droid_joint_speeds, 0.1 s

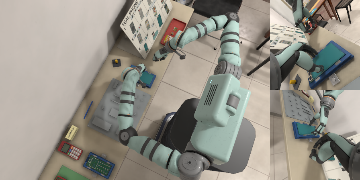R joints 27 86 -15 135 94 -67 38, 414 -251 66, 0 1 -100, 80 61 0, 0, tips 14 31 90, 15 48 92, 5 37 62. L joints 83 18 -59 78 105 -75 1, 479 -141 39, -2 0 -100, 1 100 0, 40, tips 13 -13 105, 20 -66 106, 5 -65 105. Torso joints 195. Base. Camera 307 298 1257, 13 -26 -96, -91 -42 0

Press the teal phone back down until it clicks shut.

[0.00, 0.00, 0.00, 0.00, 0.00, 0.00, 0.00, 1.00, 0.000, 0.000, 0.000, 0.000, 0.000, 0.000, 0.000, 0.000, 0.000, 0.01, 0.00, 0.00, 0.01, 0.01, -0.01, 0.01, 0.74, 0.000, -0.020, 0.000, 0.000, 0.042, 0.000, 0.000, 0.030, 0.000, 0.000, 0.000, 0.000, 0.00]
